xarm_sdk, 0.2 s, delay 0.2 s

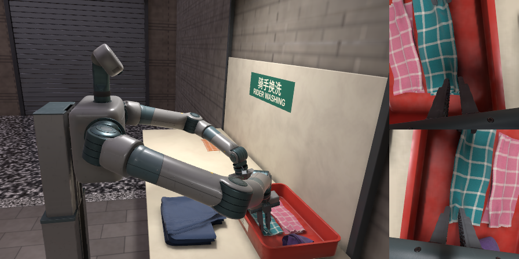R 720 -162 33, 23 12 -97, 97 0 23, 19. L 719 29 35, 23 -12 -97, -97 0 -24, 19. Base. Camera 181 -1088 775, 21 93 -29, 98 -21 4
right.set_servo_cartesian([719.6, -161.7, 33.4, 166.5, -6.6, 91.4])
right.set_gripper_position(126)
left.set_servo_cartesian([719.2, 28.6, 34.8, -166.3, -6.5, -91.6])
left.set_gripper_position(126)
base.move(0.0, 0.0, 0.0)

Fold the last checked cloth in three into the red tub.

right.set_servo_cartesian([717.5, -162.2, 33.7, 166.0, -6.5, 91.5])
right.set_gripper_position(146)
left.set_servo_cartesian([717.5, 28.9, 34.5, -166.4, -6.5, -91.5])
left.set_gripper_position(146)
base.move(0.0, -0.1, 0.0)
